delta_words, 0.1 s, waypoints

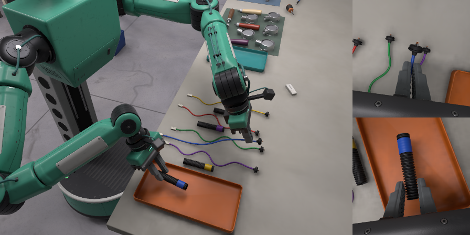R -41 713 453, 43 88 -21, -50 3 -87, 20. L 226 659 545, 40 90 -15, -28 -3 -96, 4. Camera 768, 0 72 69, 100 0 0

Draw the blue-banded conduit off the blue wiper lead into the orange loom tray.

R right 3 down 21 near 4 tipaway 0 close 20 L right 40 down 69 near 15 ccw 1 close 4
